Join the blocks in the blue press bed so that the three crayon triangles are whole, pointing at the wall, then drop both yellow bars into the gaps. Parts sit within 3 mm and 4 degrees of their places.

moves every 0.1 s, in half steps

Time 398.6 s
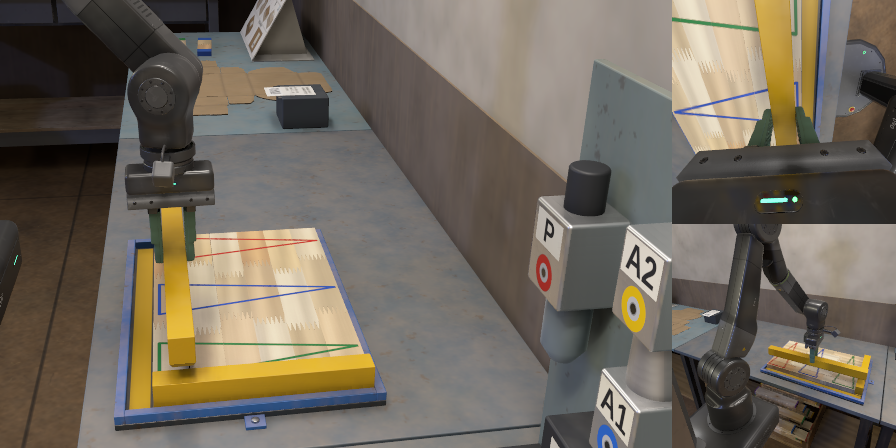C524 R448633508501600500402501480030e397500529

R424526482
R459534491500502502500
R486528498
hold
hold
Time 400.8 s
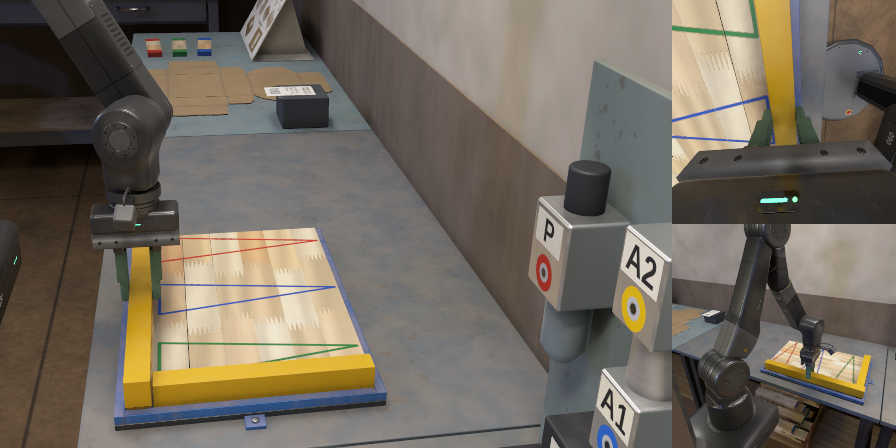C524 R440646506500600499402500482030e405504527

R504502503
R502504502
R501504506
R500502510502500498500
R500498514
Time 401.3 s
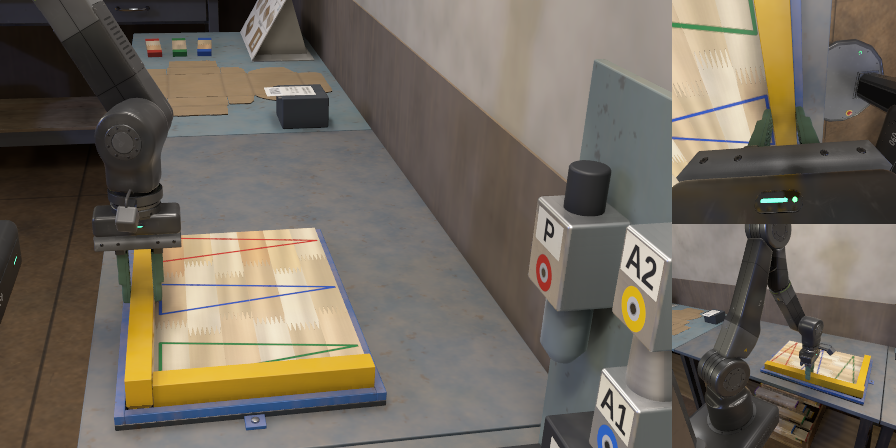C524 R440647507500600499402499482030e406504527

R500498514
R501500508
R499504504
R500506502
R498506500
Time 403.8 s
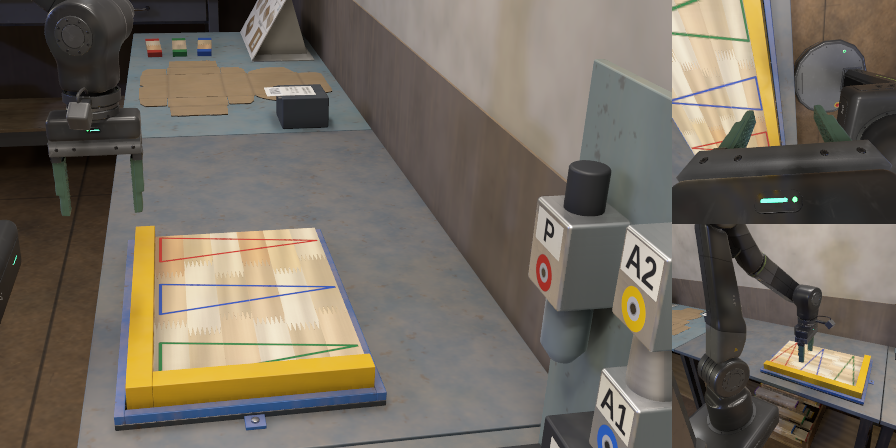C524 R429614506500600500402500482080e367492531

hold
hold
hold
hold
hold
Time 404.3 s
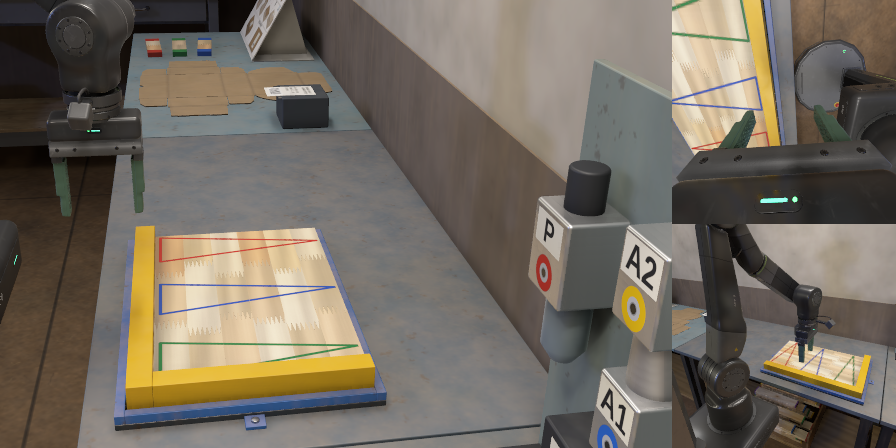C524 R429614506500600500402500482080e367492531

hold
hold
hold
hold
hold
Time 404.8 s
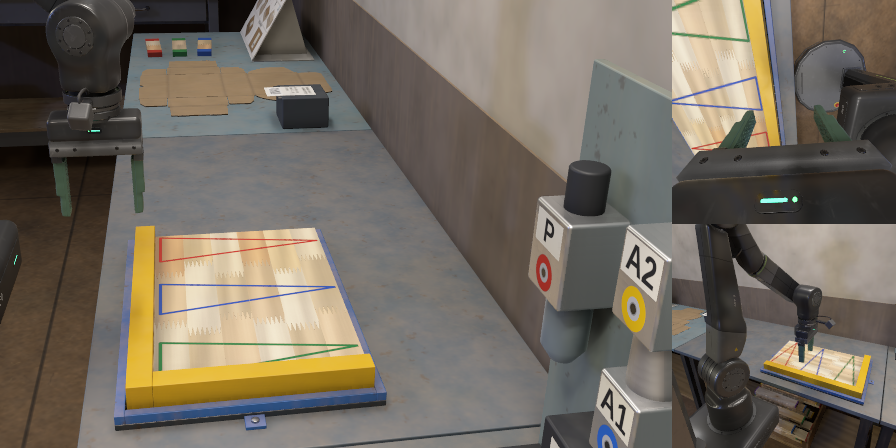C524 R429614506500600500402500482080e367492531

done
